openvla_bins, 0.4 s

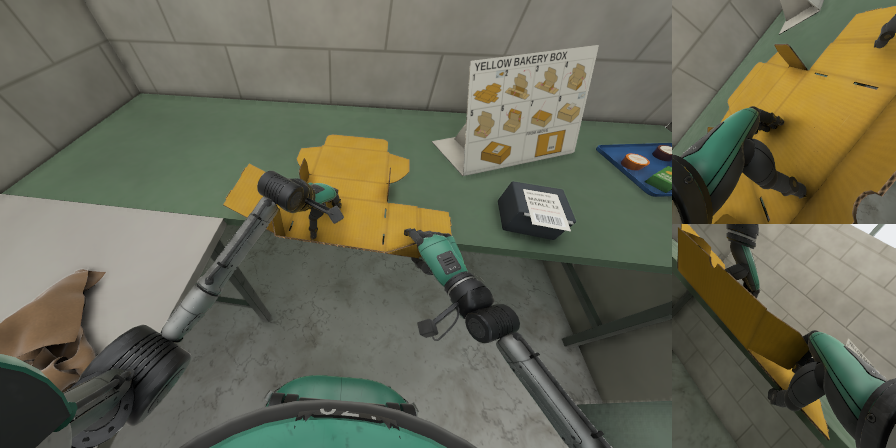R 181 54 582, -16 -10 98, -33 -93 -15, 33, tips 15 14 124, 15 81 125, 6 43 74, -10 40 66, -22 39 60. L -26 -14 634, 3 58 81, -51 71 -49, 96, tips 15 12 121, 21 -104 125, 4 -106 125, -13 -107 121, -28 -104 102. Base. Head 4 46. Camera 505, -1 -62 -79

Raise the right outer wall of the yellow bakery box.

111 104 111 135 151 111 88 128 128 128 128 128 128 128 128 128 128 128 128 128 128 128 128 128 128 128 128 128 255 130 128 129 128 128 128 128 128 128 128 128 128 128 128 128 128 128 128 128 128
